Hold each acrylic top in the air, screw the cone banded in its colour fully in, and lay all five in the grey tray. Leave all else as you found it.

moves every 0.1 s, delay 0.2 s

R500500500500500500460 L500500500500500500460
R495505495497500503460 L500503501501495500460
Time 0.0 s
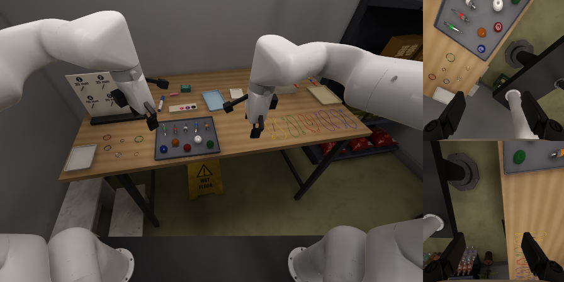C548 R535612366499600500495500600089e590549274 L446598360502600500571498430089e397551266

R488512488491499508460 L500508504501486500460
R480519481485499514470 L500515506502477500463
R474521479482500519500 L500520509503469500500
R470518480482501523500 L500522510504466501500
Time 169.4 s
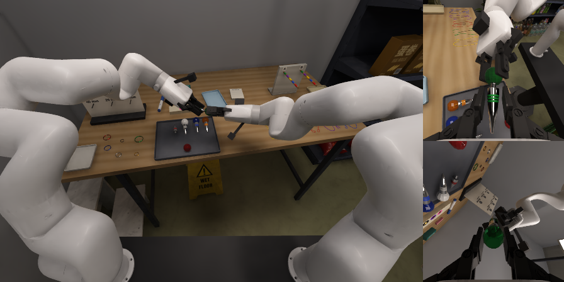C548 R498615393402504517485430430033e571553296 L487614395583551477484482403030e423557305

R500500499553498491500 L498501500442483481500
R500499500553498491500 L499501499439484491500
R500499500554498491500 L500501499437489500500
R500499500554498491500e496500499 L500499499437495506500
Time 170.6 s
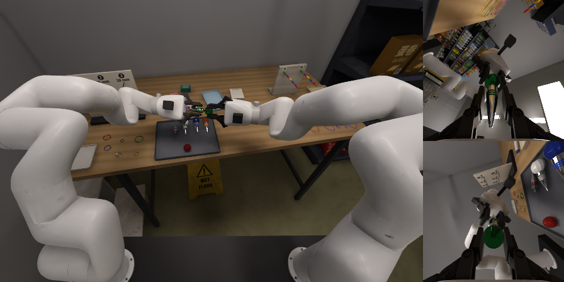C548 R498615393401503517500598482033e570554295 L486615395598497483512442581030e419563315

R500500500554498491500 L500500500438503511500
R500500500554498491500 L500500500438503511500
R500500500554498491500 L500500500438502511500
R500500500553498492500 L500500500438502511500
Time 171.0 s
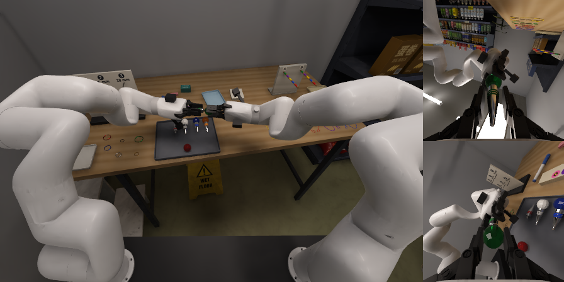C548 R498615393401504517512585551033e570554295 L486615395598496483518522596030e419564315

R500500500554498492500 L500499500438502511500
R500500500554498491500 L500501500437502511500
R500500500553499491500 L499500500438502510500
R500499500553499491500e497500498 L500500500438502510500e503500500
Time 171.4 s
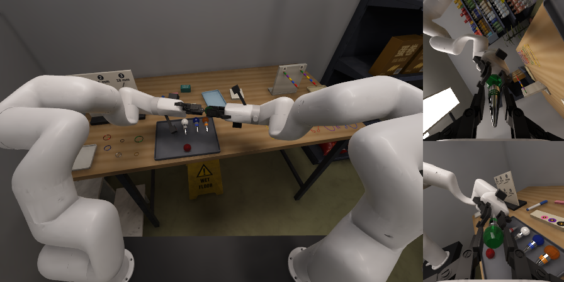C548 R498616393401503517517528594033e570554296 L486615395598497483511588547030e419563315

R500501500553498491500 L500500500438502510500e504501500
R500500500542498493500 L500500500451502509500
R500500501524499496500 L500500500472501505500
hold
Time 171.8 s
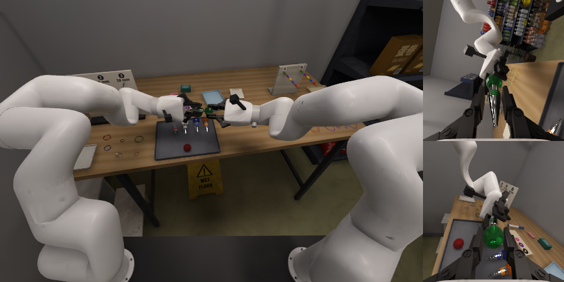C548 R498616393401504517514459590033e569554295 L486615396598496483498594467030e420564315

hold
R500500499
L500500500500500500470
hold
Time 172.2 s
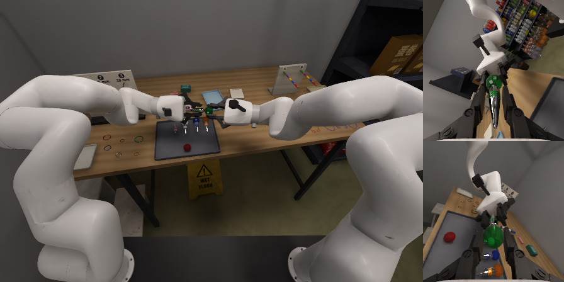C548 R498616393401504517512447584033e569554295 L486615395598497483495588453030e420564315

hold
hold
R500500500496500500500 L500499501505500499500
R500500500476501504500 L500499501525499496500
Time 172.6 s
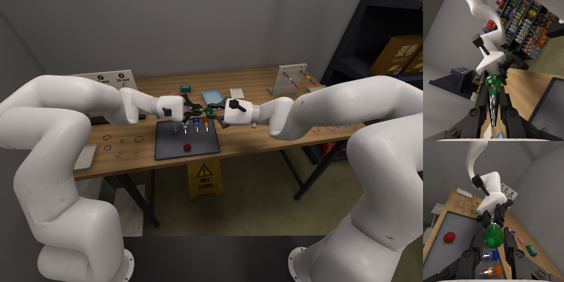C548 R498615393402503517513447584033e569554295 L486616395598497483495588453019e420564315

R500500500453501508500 L500499500548498492500
R500501499438502511500 L500500500562498489500
R500501499435502511500 L500500500565498489500
R500501499434502511500 L500500500565498489500
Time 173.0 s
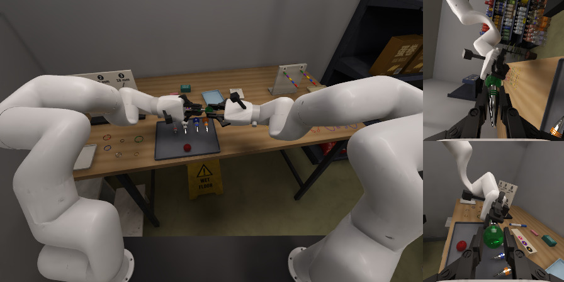C548 R498615393402503517516485598033e570554295 L486615395599497483502600492019e420564315

R500500499434502511500 L500499500566497488500
R500500500434502511500 L500499500566498488500
R500500499434502511500 L500499500566498488500
R500500500434502512500 L501499500566498489500
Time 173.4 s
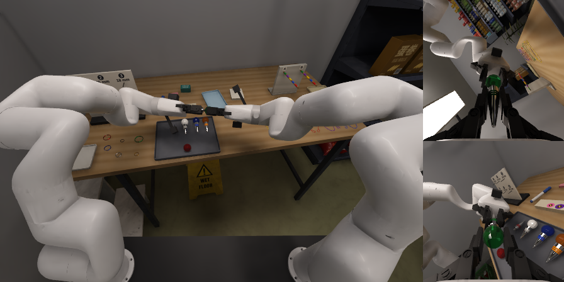C548 R498615393402503518515567572033e570553295 L486616395598497483515569571019e419563315

R500500500434502511500 L501499500567498488500e503500500
R499501500434501511500 L500500500566498488500
R500501500434501511500 L500500500565498488500
R500500500434502511500e497500500 L501499500566498489500
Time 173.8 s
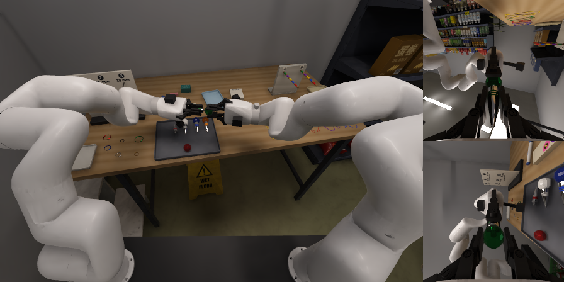C548 R498615393402504517502600493033e571553295 L486616395598497483517486598019e419563315

R500500499434502511500 L500499500566498488500
R500500499434503511500 L500499500566498488500
R500501500434503511500 L501500501566497488500
R500500500434502511500 L501499500566497488500
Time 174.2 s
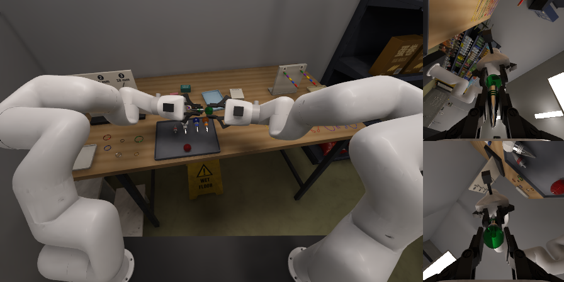C548 R498615393401503517488558419033e570554295 L486615395598497482507414551019e419564315

R500500500434502511500 L500499500566497488500
R499501500434502511500 L500500500565498488500
R500501500434502511500 L500500500566498488500e502501501
R500500500434502511500 L501499501566498488500e503500500
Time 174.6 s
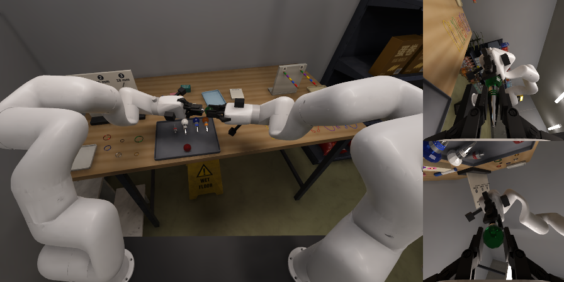C548 R498615393402504517483473405033e571553295 L486616395598497483491406467019e419563315

R500500500435502511500 L501499500566497488500
R500500500434502511500 L500499501566497488500
R500501500434502511500 L500500500566497489500
R500501500434502511500 L500500500566497489500
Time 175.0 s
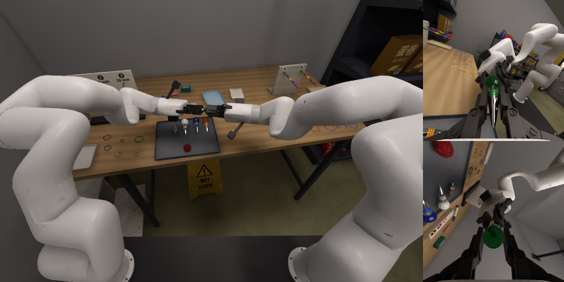C548 R498615393401503517491408462033e571553296 L487615395598496483482468407019e419564315

R499501499437502510500 L500500500562498489500
R500501500457502507500 L500500500542499493500
L501499500519499497500
L500499500
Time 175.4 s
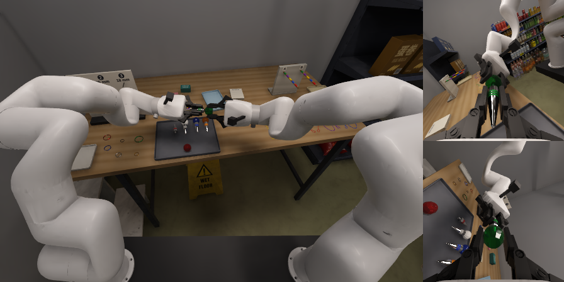C548 R498615393402503517505410544033e572554296 L487616395598496483487550415019e419563315

R500500500
hold
L500500500500500499511
hold
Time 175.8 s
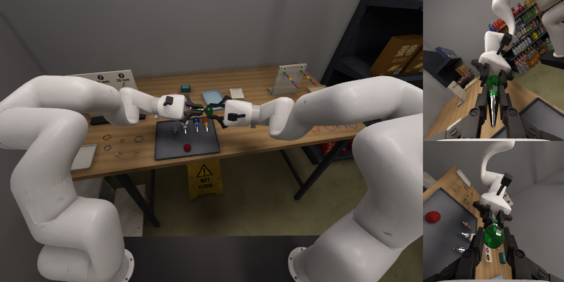C548 R498615393402503517506414551033e572553296 L487616395598497483488557419019e419563315

hold
L500501500
R501498500513499498500 L500500500486501503500
R501499500536498494500 L500500500463502507500
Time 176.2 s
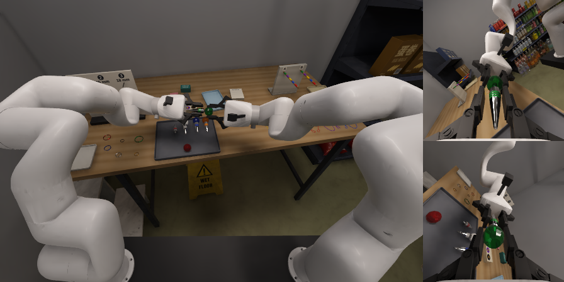C548 R498616393402503517506414551033e572553296 L487615395598496483488558419030e419564315

R501499501556498490500 L500500500444502510500
R500500501564498489500e496500499 L500500500436502511500
R499499500566498489500 L500500500434502511500
R499500499565498489500 L500500500435502511500e504500500
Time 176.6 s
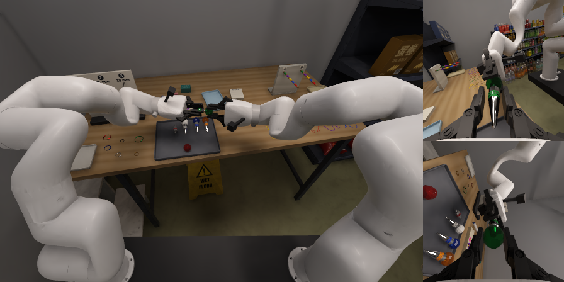C548 R498616393402504517496400502033e572553296 L487615395598497483483509402030e419564315

R500500500565498489500 L500500500434502511500
R501500500565497489500 L500500499434503511500
R500499500566497489500 L500500500434503511500
R500500500566498489500 L500500500435503512500
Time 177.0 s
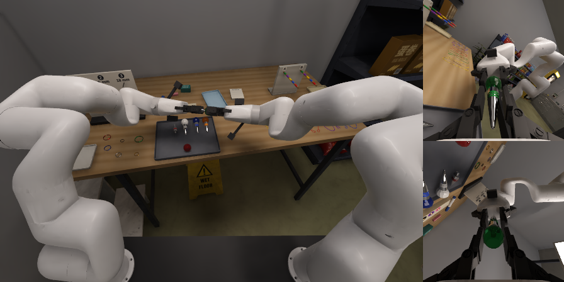C548 R498615393402504517484436425033e571553295 L487615395598496483485428432030e419564315

R500500500565498489500 L501500500435502512500
R500500500565498489500 L500500500435502512500
R500499500565497489500 L500500500434502511500
R499500499565497489500 L500500500434502511500
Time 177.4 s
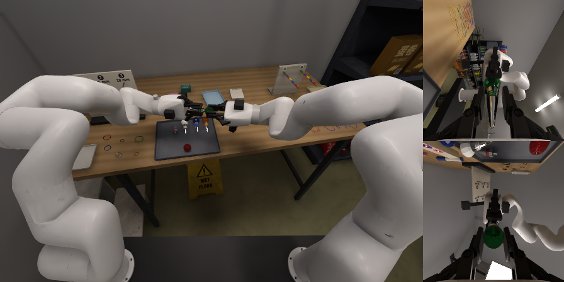C548 R498615393402504517484519403033e571553295 L487615395598497483499401513030e419564315

R500500499566498489500 L499500500434502511500
R500500500566498489500 L500500500435503511500
R500499500566498489500e496500499 L500501500434503511500e504501501
R500500500565497489500 L500500500435503511500
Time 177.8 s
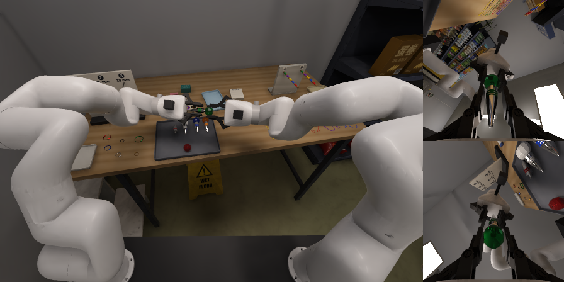C548 R498615393402504517495588454033e571553295 L487615395598496483513448584030e419563315

R500501499566497489500 L500500500435502512500
R501500501566498489500 L500500501435502512500
R500500500566498489500 L500500500434502512500
R500500500566498489500 L500500499434503511500
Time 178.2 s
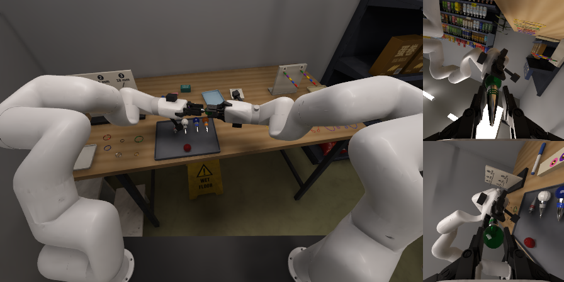C548 R498616393401504517510592539033e570554295 L487616396598497483517533593030e420564315

R500500500566497489500 L500500500434502511500
R500500501565497489500 L500500500434502511500
R500500500565497489500 L500499500434502511500
R500500500566498489500 L500499500434503511500
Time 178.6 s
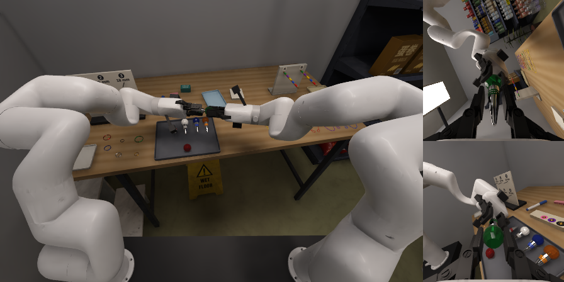C548 R498615393401504517517526595033e570553295 L487616395598497483509594532030e420564315

R500500500553498491500 L500501500447502509500
R500499500530499495500 L500501500470501505500
hold
R500500500502500500500
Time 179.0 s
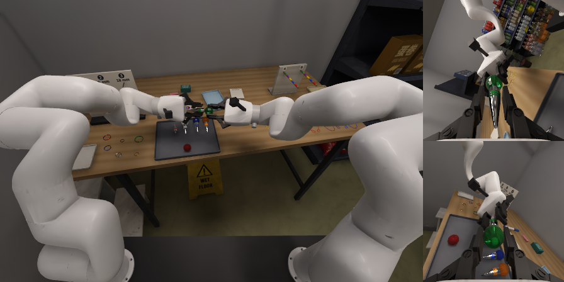C548 R498615393401504517513451586033e570554295 L487616395598496483496590456030e419564315

hold
hold
L501500500500500500470
hold
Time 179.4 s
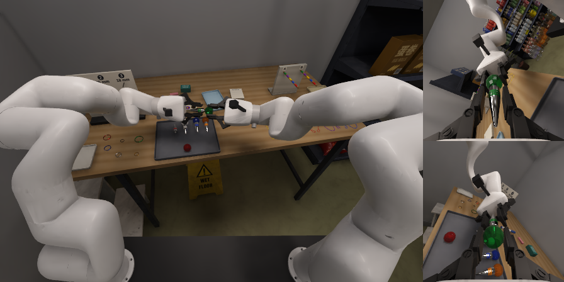C548 R498615393401504517512447584033e570554295 L487615395598496483495588453030e419563315

hold
L500499500
R499500499496500501500 L500499500504500499500
R499500499476501504500 L500499500525500496500
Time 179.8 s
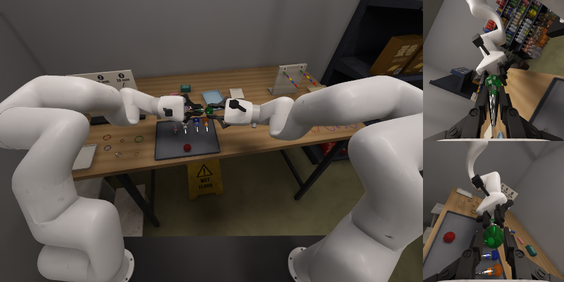C548 R498615393402503517513447584033e570554295 L487616395599496483495588453019e419564315

R499500499452501508500 L500499500548499492500e503500500
R500501500437502510500 L501500500562498489500e504500500
R500501500435502511500 L501500500565497489500
R500501500435502511500 L501500500566497489500
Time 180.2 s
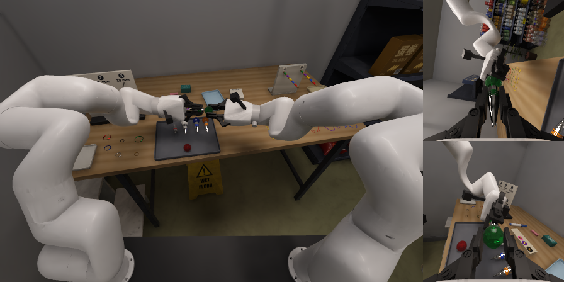C548 R498615393402503517516486598033e570553295 L487615395598497482502600492019e419564315

R500500499434502511500e497500499 L501499500566498489500
R499500499434502511500 L500499500566498488500
R499500499434502511500 L500499500566498488500
R499500500434502511500 L500500500566498488500
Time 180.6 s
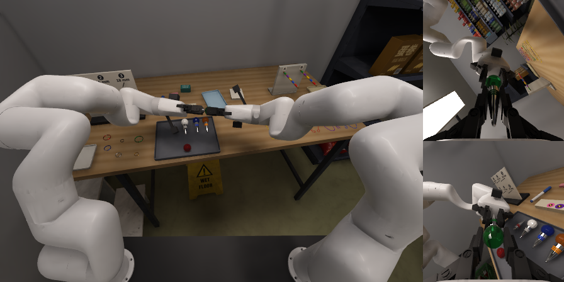C548 R498615393402504517515567572033e570554295 L487616395598497483514569571019e420563315

R500500500434502511500 L501499500566498488500
R499500500434502511500 L500499500566498488500
R500500499434502511500 L501500500565498489500
R500500499434502511500 L501500500566497489500
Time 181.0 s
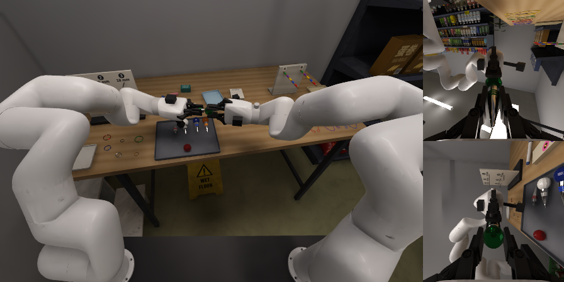C548 R498615393402504517503600493033e570553295 L487615395598496483517486598019e419564315

R500500500434502511500 L501499500566497488500e503500499
R499500500435502511500 L500499501566497488500
R499501500434503511500 L500500501566498488500
R500501499434503511500 L500500501565498488500
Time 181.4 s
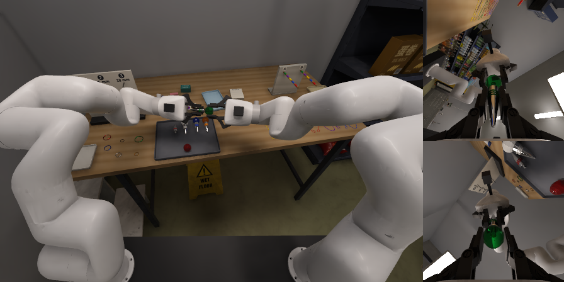C548 R498615393401504517489557419033e571553295 L487615395598497483506414551019e419563315

R500500499434502512500 L501499500565497488500
R500500500434502512500 L500499500566497488500
R499500500435502511500 L500499500566497488500
R499501500434502511500 L500500501566498488500
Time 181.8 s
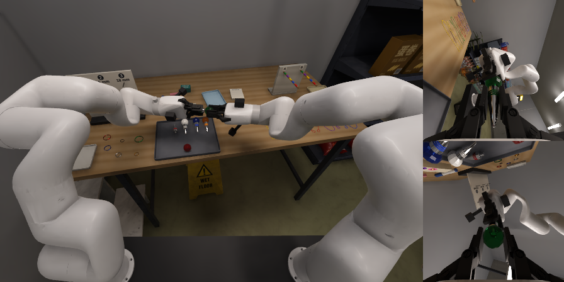C548 R498615393402503517483472406033e571553295 L487616395598497483491406466019e419564315

R500501500434502511500 L501500501566497488500
R500501500434502511500e497500499 L501499500566497489500
R500501499434502511500 L500499500566497489500
R499500499434502511500 L500499500566497489500e503500499
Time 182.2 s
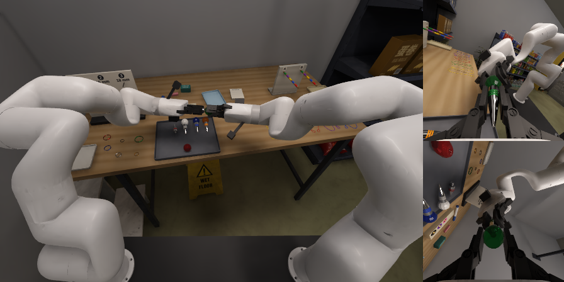C548 R498615393402503517491408462033e572553296 L487616395598496482482468407019e419564315

R500501500438502510500 L501500501562498489500
R500501500459501506500 L501500501541498493500
R500501500481501503500 L500500500519499497500
L500499500
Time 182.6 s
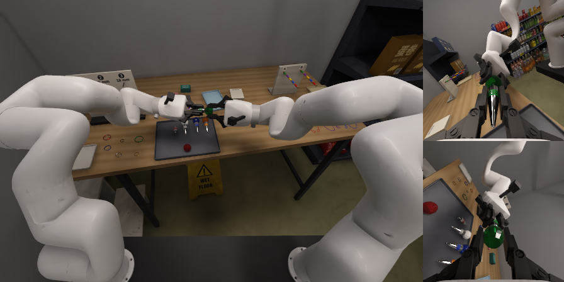C548 R498615393402503517505410544033e571553296 L487616395598497483487551415019e419563315

hold
hold
L500500500499500499511
hold
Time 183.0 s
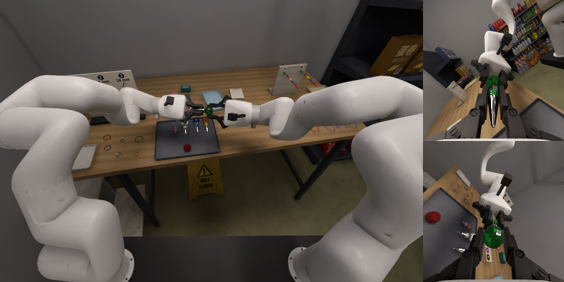C548 R498615393402503517506414551033e571553295 L487616395598497483488558419019e419563315

hold
L500501500500500500500
R500498501513499498500 L500501500487500503500
R500498500537498494500 L500500500464501507500
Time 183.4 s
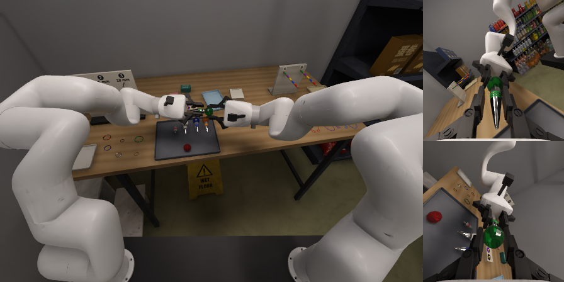C548 R498616393402504517506414551033e571553296 L487615395598496483488557419030e419564315

R500499500557498490500 L500499500444502510500
R500499500564498489500 L500500500435503511500
R500500500566498489500 L500501500433502511500
R500500500565497489500 L500501500434502511500
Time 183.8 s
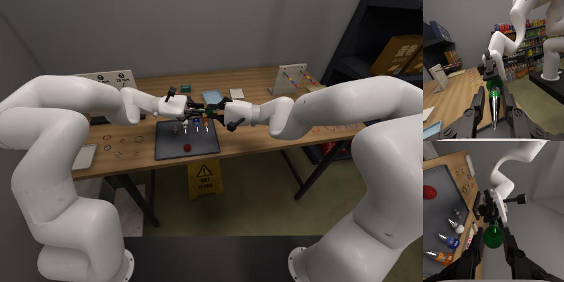C548 R498615393402504517496400502033e571553296 L487615395598497483483510402030e419563315

R501500500566497489500 L501500499434502511500
R500499500565498489500 L500499500435503511500
R500499500566498489500 L500500500434503511500
R499499500565498489500 L500500500434502511500e504500500
